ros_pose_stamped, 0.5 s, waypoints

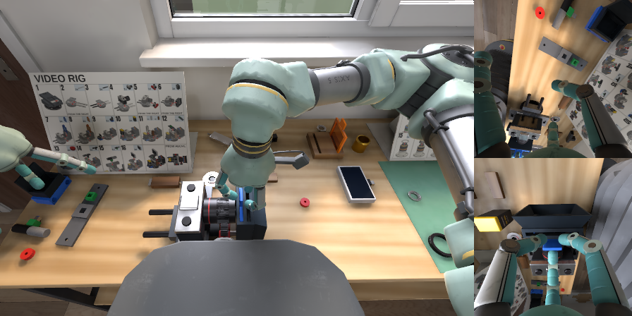R 341 -19 169, 0 5 -100, -86 51 3, 24, tips 0 -20 146, 17 10 147, -18 10 146. L 356 399 191, 0 0 -100, 64 77 0, 120, tips 0 6 145, 86 -49 137, -86 -49 138. Base. Head -1 49. Camera 103 1 566, 65 -1 -76, -2 -100 0
right_pose: {position: {x: 0.3406, y: -0.0187, z: 0.1690}, orientation: {x: -0.494, y: 0.869, z: 0.021, w: 0.012}}
right_gripper: {position: 0.0237}
right_thumb: {thumb_x: 0.0000, thumb_y: -0.0199, thumb_z: 0.1462}
right_index: {index_x: 0.0167, index_y: 0.0095, index_z: 0.1467}
right_middle: {middle_x: -0.0177, middle_y: 0.0102, middle_z: 0.1464}
left_pose: {position: {x: 0.3563, y: 0.3988, z: 0.1907}, orientation: {x: 0.342, y: 0.940, z: 0.001, w: 0.000}}
left_gripper: {position: 0.1201}
left_thumb: {thumb_x: 0.0000, thumb_y: 0.0058, thumb_z: 0.1453}
left_index: {index_x: 0.0862, index_y: -0.0495, index_z: 0.1373}
left_middle: {middle_x: -0.0859, middle_y: -0.0492, middle_z: 0.1377}
base: {forward: 0.0000, left: 0.0000, turn_left: 0.000}
head: {pan: -0.018, tilt: 0.860}

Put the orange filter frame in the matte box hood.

right_pose: {position: {x: 0.3405, y: -0.0189, z: 0.2160}, orientation: {x: -0.494, y: 0.869, z: 0.021, w: 0.012}}
right_gripper: {position: 0.0233}
right_thumb: {thumb_x: 0.0000, thumb_y: -0.0200, thumb_z: 0.1462}
right_index: {index_x: 0.0169, index_y: 0.0098, index_z: 0.1469}
right_middle: {middle_x: -0.0175, middle_y: 0.0101, middle_z: 0.1464}
left_pose: {position: {x: 0.3564, y: 0.3987, z: 0.1907}, orientation: {x: 0.342, y: 0.940, z: 0.002, w: 0.000}}
left_thumb: {thumb_x: 0.0000, thumb_y: 0.0056, thumb_z: 0.1452}
left_index: {index_x: 0.0869, index_y: -0.0496, index_z: 0.1374}
left_middle: {middle_x: -0.0858, middle_y: -0.0492, middle_z: 0.1378}
base: {forward: 0.0000, left: 0.0001, turn_left: 0.000}
